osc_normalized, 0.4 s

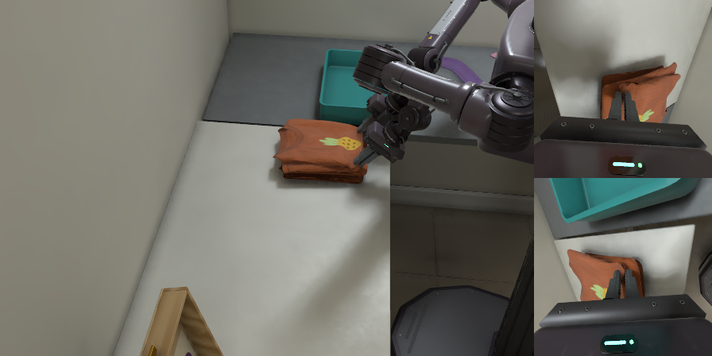R 467 -150 60, 59 16 -79, -76 -21 -61, 8. L 429 -12 62, 60 16 -79, 76 21 62, 5. Base. Camera 44 1364 1245, 33 -67 -66, -90 -43 -1

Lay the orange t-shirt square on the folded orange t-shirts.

[-0.012, -0.004, -0.008, 0.000, 0.000, 0.000, 0.85, -0.013, -0.004, -0.012, 0.003, -0.007, -0.001, 1.00, 0.000, 0.000, 0.000]
